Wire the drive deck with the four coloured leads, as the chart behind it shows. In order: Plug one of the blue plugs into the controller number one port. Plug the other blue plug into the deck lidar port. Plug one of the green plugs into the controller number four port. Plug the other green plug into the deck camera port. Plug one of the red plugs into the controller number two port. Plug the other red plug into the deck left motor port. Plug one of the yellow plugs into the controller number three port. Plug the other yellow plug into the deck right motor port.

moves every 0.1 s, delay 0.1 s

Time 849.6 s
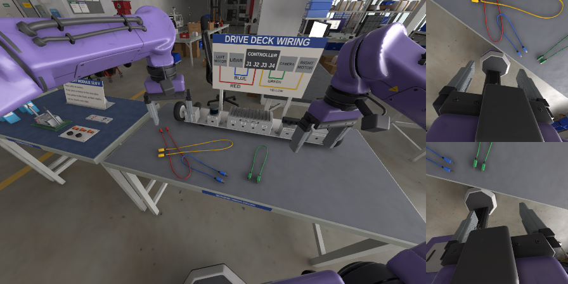C543 R569572317500600500599500516094e625553266 L471568342500600500599500516094e437520265

hold
B503500495
B509500484
B519499467
R501501502 B528499450
L503501503 B535498437
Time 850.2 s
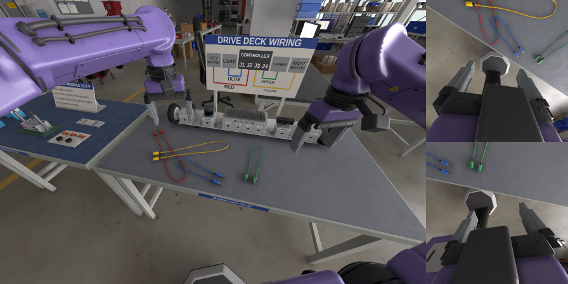C543 R570572318500600500599500516094e626553267 L471567342500600500599500516094e438520266

R502501502 L503501503 B540497429
B542497424
R502500499 B542497426
B539497431
R500500499 B534498440
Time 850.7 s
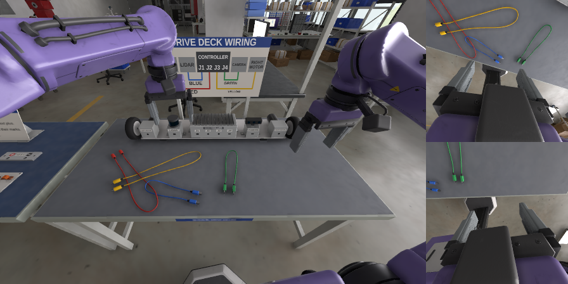C543 R570572317500600500599500516094e626554266 L471568342500600500599500516094e438520265

B527499454
L499499498 B518499470
R498498498 B508500485
L497499497
hold
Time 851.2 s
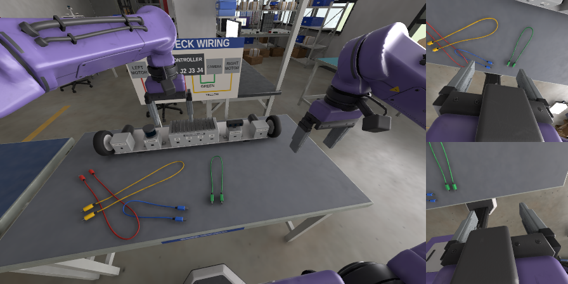C543 R570572317500600500599500516094e625553266 L471568342500600500599500516094e438520264

hold
hold
R500501502
hold
hold
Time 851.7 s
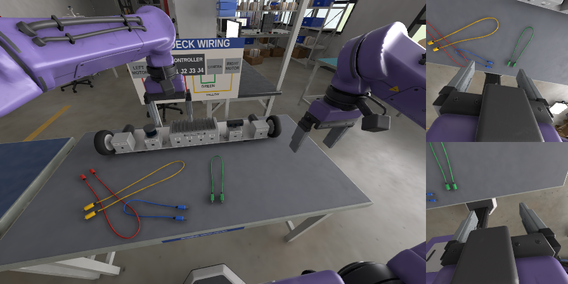C543 R569572317500600500599500516094e625553266 L471568342500600500599500516094e437520264

hold
hold
hold
L499507497502505500497
L498515492504511500484
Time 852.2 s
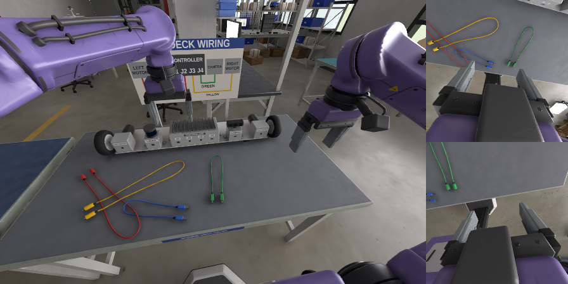C543 R569572318500600500599500516094e625553266 L471568341500600500599500515091e437519264

L497528485507520500500
L496537481510528500482
L496544478512535499500
L497546477513539497482e449501481
L498545476513540495500e444510485
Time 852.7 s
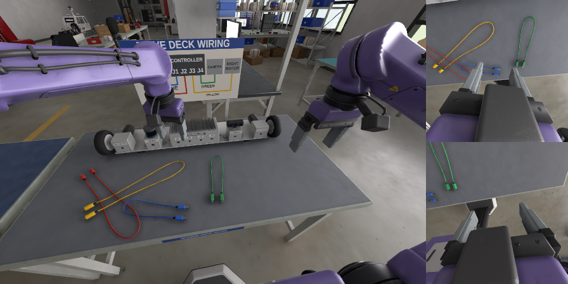C543 R569572318500600500599500516094e625553266 L469583334504599514597500475042e423516256

L499544476513540494489e442517489
L500544475512540492500
L500543474511541491500
L500542472510541489500
L500541471509540489500
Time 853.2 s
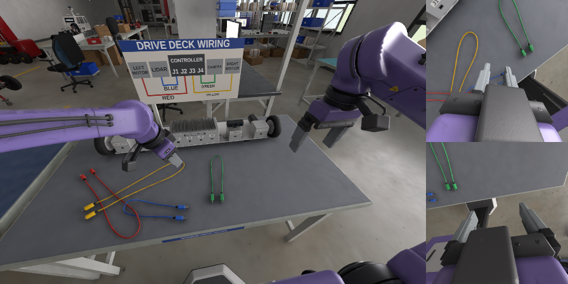C543 R569572318500600500599500516094e625553266 L469602324526594522566500425031e399527253

L500542470507540488500
L500544469506540487500
L499548469504539487500
L499550470503536487500e469560502
L498544475501529490500
